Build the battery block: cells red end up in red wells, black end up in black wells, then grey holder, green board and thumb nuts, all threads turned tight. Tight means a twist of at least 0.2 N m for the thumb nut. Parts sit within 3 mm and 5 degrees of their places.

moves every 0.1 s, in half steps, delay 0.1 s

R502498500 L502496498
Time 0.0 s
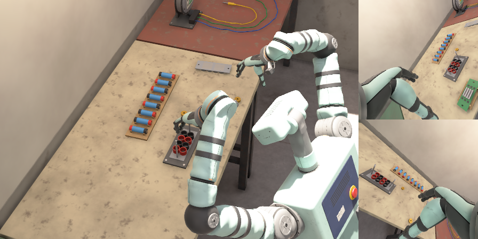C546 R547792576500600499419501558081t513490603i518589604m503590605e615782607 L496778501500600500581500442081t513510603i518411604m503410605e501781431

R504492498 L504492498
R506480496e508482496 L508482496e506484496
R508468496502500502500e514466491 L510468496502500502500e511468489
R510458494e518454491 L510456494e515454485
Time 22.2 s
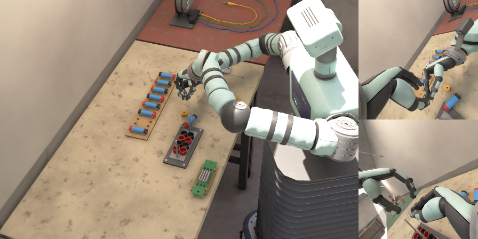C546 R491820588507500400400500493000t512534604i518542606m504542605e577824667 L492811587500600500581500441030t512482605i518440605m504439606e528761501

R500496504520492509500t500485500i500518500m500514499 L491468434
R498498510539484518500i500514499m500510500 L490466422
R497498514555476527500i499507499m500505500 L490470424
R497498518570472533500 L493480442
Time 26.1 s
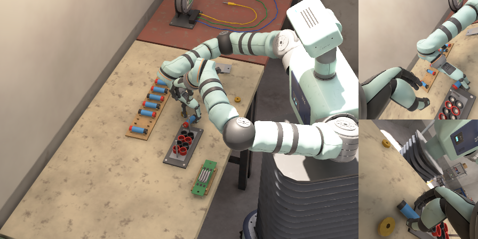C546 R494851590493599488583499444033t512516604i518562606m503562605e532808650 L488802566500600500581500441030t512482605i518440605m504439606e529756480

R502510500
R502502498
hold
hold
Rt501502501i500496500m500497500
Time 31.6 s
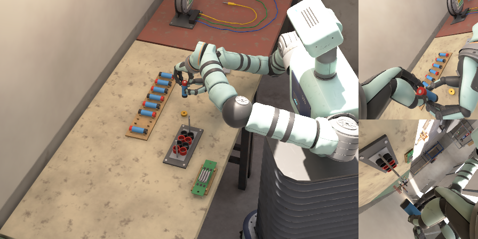C546 R491812589407500464536500407016t512524604i517552606m504552605e583841651 L490804589500600500581500442015t513475605i518447606m503449605e529758503

R512498501t500499500m500502500 Lt501486496
R518498505500500498500t500499500i500502500m500502500 Lt501487496i499511496
R518500509501504488500t500498500i500502500m500503500
R509506514501508474500t500495500i500507500m500506500
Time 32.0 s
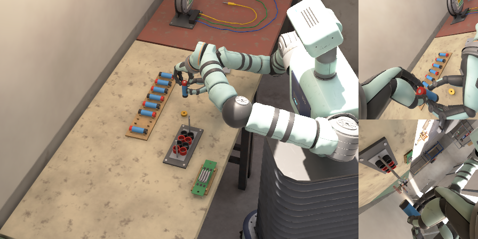C546 R493812589407500464536499407019t512522605i517553606m504554605e585840652 L490804589500600500581500442014t513474604i518447606m503449605e529758503

R481516517502516452500t500495500i500508500m500507500e466454548 L502496490
R449524517503522432500e421434554 L501498480
R421528514504528416500i501503499e380414548 L500500464t501485496i500512497m501506498
R401532513503532406500e355400527 L497502448t501484495i500512496m501509496
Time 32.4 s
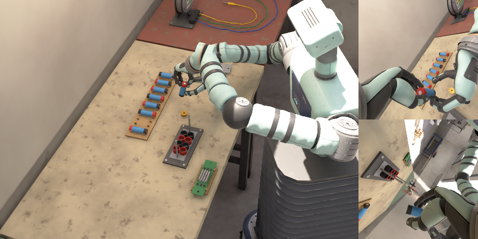C546 R489817593409533474524490403033t512517605i517561606m504565606e578831662 L490804587500600500581500442016t513475604i517447605m503446606e529758501

R395538513503534404500e354402499 L495502434498500498500t501492497m500504498
R399542515503532408500e363418473 L497500430t499507503i500496502m500499502
R440524511503520444500e417454472 L502498456t499505503i500499502m500500502
R484504503503508482500 L503496486t500503503m500501502
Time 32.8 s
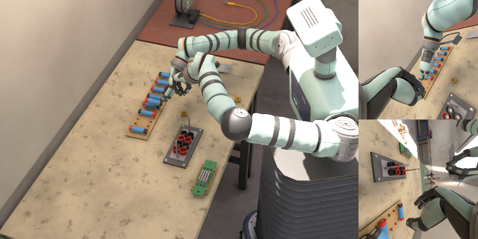C546 R467828597449586493491487401032t512517605i518562605m504562605e548811662 L488805574501600500581499442000t513464602i517455603m503455603e528758488

Lt500498501i500503500m500504500
R506494502500500500500 Lt500496500i500504500m500504500
R504496498 L502498498i500502500m500501500
Lt501491497i500505498m500502499
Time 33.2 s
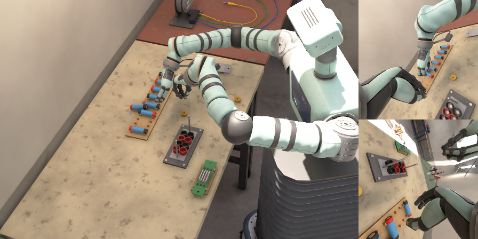C546 R466829598456590496487489402032t512517605i518562605m504562605e545809661 L489804573501600499581499442000t513466604i517455605m504457605e528757487

Lt502484494i499510496m500505498
R502496498 Lt502482492i499511495m500506497
Lt501492497i500506498m500502499
Rt500501500m500499500 Lt501500499i500502499m500499500
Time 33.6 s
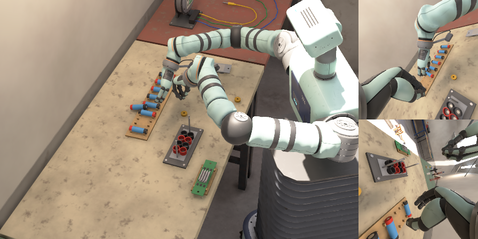C546 R465830598456590496487489401032t512517605i518562605m504562605e544809661 L488805572501600499581499442000t512462603i517457605m503459604e528757487

R496500502500502496500 Lt501503500i500499500m500497501
R482504507502502490500 Lt500511501i500491501m500490501
R461512516501506480500 Lt500517501i501484501m500487501
R439522527503510470500 Lt500517500i500484500m500484500
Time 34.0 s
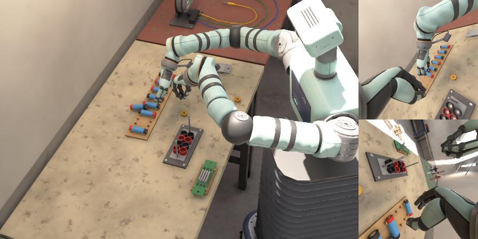C546 R464830599460591496486489402031t512517605i518562605m504561605e542808660 L488805573501600499581499442000t512466604i518455605m503455605e528757487

R424530534502512462500 Lt500511500
R416536540502512460500 Lt501505500i499496499
R430540533502510466500 Li500499500
R449540523503508476500
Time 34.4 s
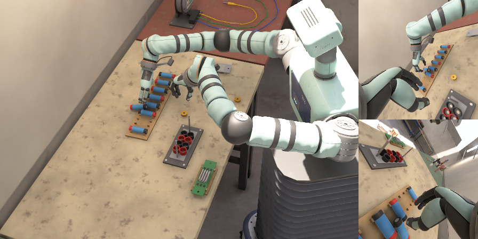C546 R448838607486599499476495403031t512518605i518562605m504561605e527803647 L488805573501600499581499442029t512482604i518439605m503440605e528757487

R473530513503506486500
R492520504504502496500
R500510500
hold
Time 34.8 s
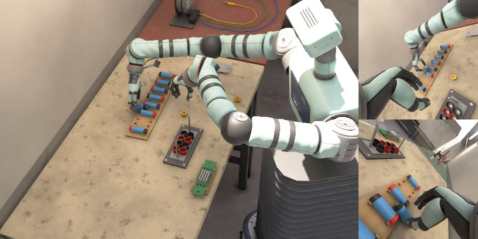C546 R441846610499600500472500404031t512518605i518562605m504561605e518799634 L488805572501600499581499442030t513482604i518439605m503439605e528757487

hold
hold
R502504500
R502512502
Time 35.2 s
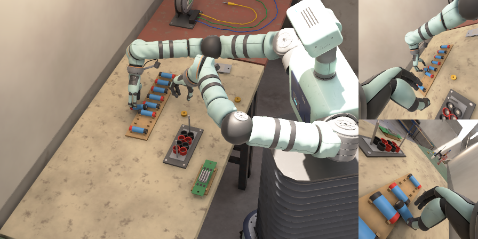C546 R440846610498600501472500404031t512518605i518562605m504561605e518799634 L488805573501600499581499442030t513482604i518439605m503439605e528757487

R502518502
R504524502
R504520500
R504510500
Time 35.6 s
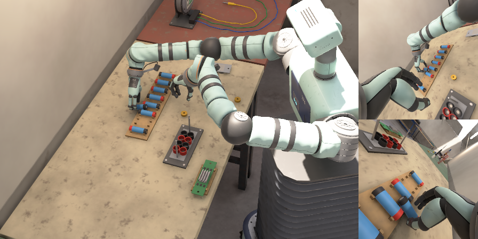C546 R440851611498600500472500404031t512518605i518562605m504561605e517800631 L488805572501600499581499442030t513482604i518439605m503439605e528757487

R504502498
hold
hold
hold
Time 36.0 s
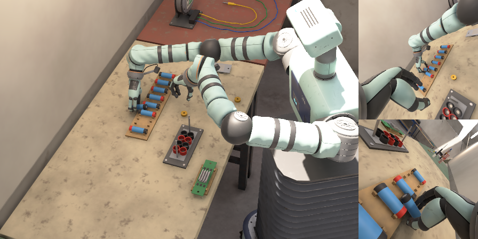C546 R440853611498600501472500404031t512518605i518562605m504561605e517801630 L488805572501600499581499442030t513482604i518439605m503439605e528757487

R506494498
Rt500503500i500498500m500497500
Rt500505500i500496500m500495500
Rt500505500m500495500
Rt500505500i500496500m500495500
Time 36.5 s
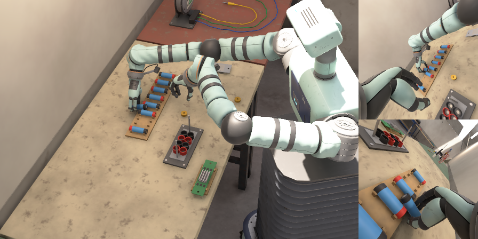C546 R440853611498600501472500404025t513521605i518559605m504558605e517801630 L488805572501600499581499442030t513482604i518439605m503439605e528757487

Rt500505500i500496500m500495500
Rt500504500i500496500m500495500
Rt500499500i500496501m500499500
Rt500501499i500500501m500498499
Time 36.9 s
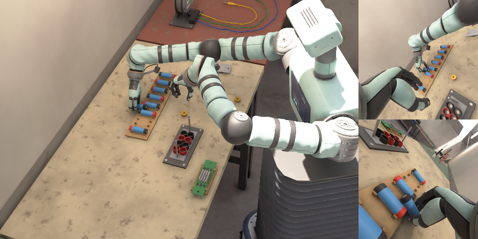C546 R440853611498600501472500404018t513524605i518555605m504554606e517801630 L488805572501600499581499442030t513482604i518439605m503439605e528757487

R506496498t501509498i500497499m500496499
Rt501517495i500493497m500494498
Rt502521493i500489496m500493497
R506488498
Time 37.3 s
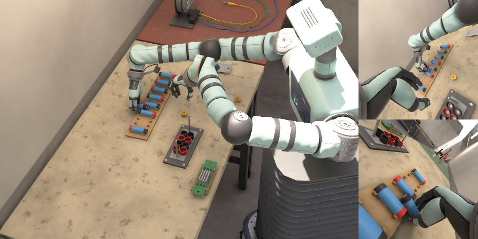C546 R440853611498600501472500404016t513525604i518554605m503554606e517801630 L488805573501600499581499442030t513482604i518439605m503439605e528757487

R506480496i499489496m500492496
R512466493496504496500
R522454491490510491500m501492497
R539446484481518485500 L504496502
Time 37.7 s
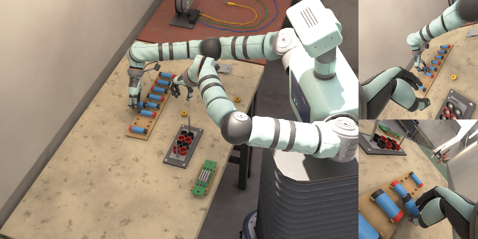C546 R441849611500600498470498405015t513526604i517554605m503553605e518801632 L488805572501600499581499442030t513482604i518439605m503439605e528757487

R555440479471528477500 L504498506
R569442475460536470500 L507498512
R577444470454540464500 L509498518
R583448470454542462500 L511500523
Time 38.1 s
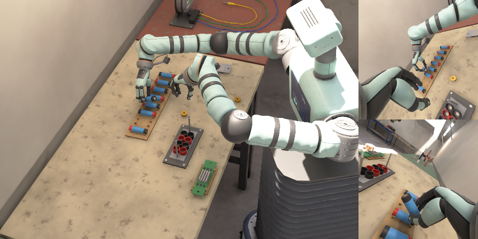C546 R453837605515595474448485416015t513526604i517554605m504553605e527804646 L489805575501600499581499442030t513482604i518439605m503439605e528757489

R583454470452544462500 L509500526
R583462470450544460500e583518562 L509498526
R581470470448546458500 L509498526502500502500
R579478468448548458500 L511500527
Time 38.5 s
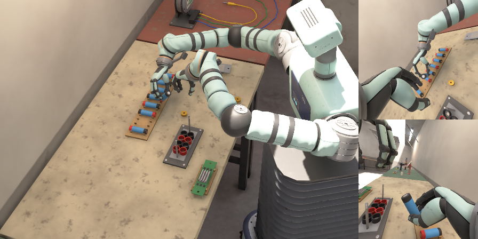C546 R471827597524573436419479445015t513526604i517554605m504553605e545808661 L490805581501600499581499442030t513482604i518439605m503439605e528758494

R579484470448546458500 L511500525
R573488472452542462500 L509498524
R563490475458538468500 L509498520
R545492482471526477500 L507498514
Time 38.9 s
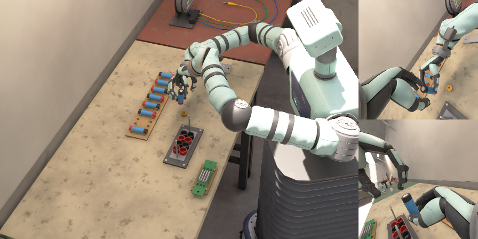C546 R487824590514539409402493482015t513526604i517554605m504553605e565811671 L492806587500600500581499441030t513482604i518439605m503439605e529758499

R527494489483516487500 L504498508
R514496491492508494500
hold
hold
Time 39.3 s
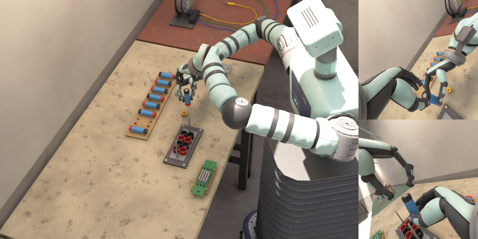C546 R491823588506527404400500494015t513526604i517554605m504553605e572809674 L492806588500600500581500441030t513482604i518439605m503439605e529758502

R502496500500498500500
hold
hold
R502496498504500506500 L502500496
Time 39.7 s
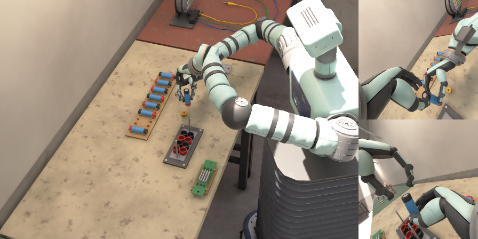C546 R491823589507527404400500493015t513526604i517554605m504553605e572809674 L492806588500600500581500441030t513482604i518439605m503439605e529758502

R502496498507500512500 L500504496
L500510494
L500514494
L500516494
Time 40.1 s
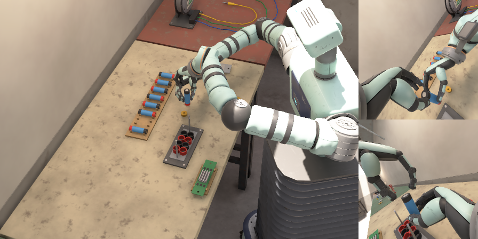C546 R491823589506530405400495493015t513526604i517554605m504553605e572810674 L492808588500600500581500441030t513482604i518439605m503439605e529759501

L502518496
L504514498
L504506498
hold
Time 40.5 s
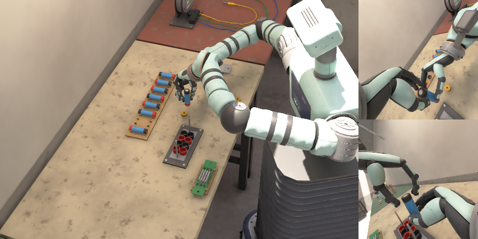C546 R491823589506530405400495493015t513526604i517554605m504553605e572810673 L491812587500600500581500442030t513482604i518439605m503439605e528762501

L502498498
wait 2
Lt500497500i500503500m500502500
Lt500495500i500506500m500505500
Lt500495500
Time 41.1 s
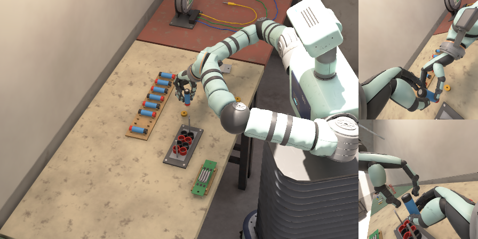C546 R491823589506530405400495493015t513526604i517554605m504553605e572810673 L491812587500600500581500441028t513481604i518441606m503440605e528762501

Lt500496500i500506500m500505500
Lt500496500i500506500m500505500
Lt500496500i500506500m500505500
Lt500501500i500501500m500505500
